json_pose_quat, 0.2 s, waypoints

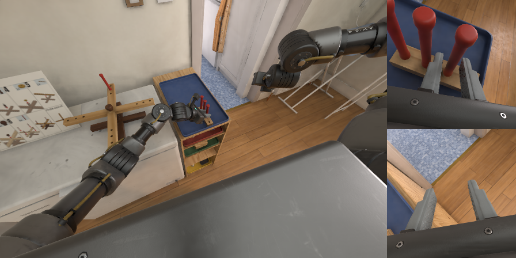R 512 -487 1080, 64 -37 -67, -50 -86 0, 46. L 543 -244 909, 22 -78 -59, -96 -28 1, 25. Base. Head -19 57. Camera 117 -23 1484, 52 -17 -84, -32 -95 0
{"right": {"position": [0.512, -0.487, 1.080], "rotation": [0.106, 0.882, -0.238, 0.392], "gripper": 0.046}, "left": {"position": [0.543, -0.244, 0.909], "rotation": [0.275, 0.713, -0.535, 0.361], "gripper": 0.025}, "base": [0.000, 0.000, 0.000], "head": [-0.327, 0.994]}

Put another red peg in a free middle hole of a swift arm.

{"left": {"position": [0.544, -0.248, 0.906], "rotation": [0.274, 0.713, -0.534, 0.362]}}
